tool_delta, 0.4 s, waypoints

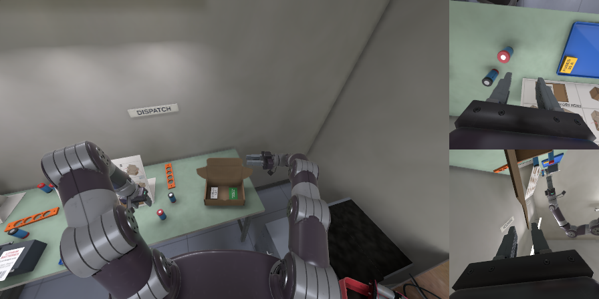R 132 606 550, -100 0 2, -2 -6 -100, 31. L -400 705 346, 0 100 8, -99 1 -17, 51. Base. Camera 847, 0 69 72, 100 0 0

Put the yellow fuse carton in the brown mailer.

R500500501 L519647543499504493497 B500500500
